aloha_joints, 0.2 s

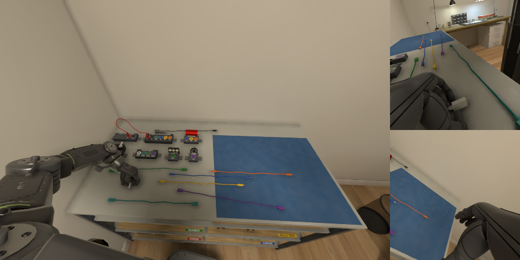R joints 116 113 -92 133 85 -78 20, 344 -419 371, 0 0 -100, 100 1 0, 81, tips 13 -10 103, 18 89 104, 3 90 105, -11 90 102, -24 88 86. L joints 45 56 -84 53 132 -78 -92, 351 380 -2, -49 -11 -86, -22 98 0, 11, tips 15 -23 90, 15 -56 91, 5 -37 62, -9 -34 55, -18 -33 50. Torso joints 862. Base. Head 13 46. Camera 131 17 684, 68 15 -72, 22 -98 0
[0.778, 0.983, -1.474, 0.924, 2.301, -1.353, -1.604, 0.14, 0.015, -0.023, 0.090, 0.015, -0.056, 0.091, 0.005, -0.037, 0.062, -0.009, -0.034, 0.055, -0.018, -0.033, 0.050, 2.027, 1.974, -1.605, 2.321, 1.484, -1.360, 0.348, 1.00, 0.013, -0.010, 0.103, 0.018, 0.089, 0.104, 0.003, 0.090, 0.105, -0.011, 0.090, 0.102, -0.024, 0.088, 0.086, 0.862, 0.000, 0.000, 0.000, 0.220, 0.799]

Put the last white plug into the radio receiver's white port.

[0.777, 0.982, -1.474, 0.923, 2.302, -1.353, -1.605, 0.06, 0.015, -0.027, 0.090, 0.014, -0.052, 0.091, 0.005, -0.037, 0.062, -0.009, -0.034, 0.055, -0.018, -0.033, 0.049, 2.027, 1.973, -1.605, 2.321, 1.485, -1.361, 0.348, 1.00, 0.013, -0.010, 0.103, 0.018, 0.089, 0.104, 0.003, 0.090, 0.105, -0.011, 0.090, 0.102, -0.024, 0.088, 0.086, 0.862, 0.000, 0.000, 0.000, 0.220, 0.799]
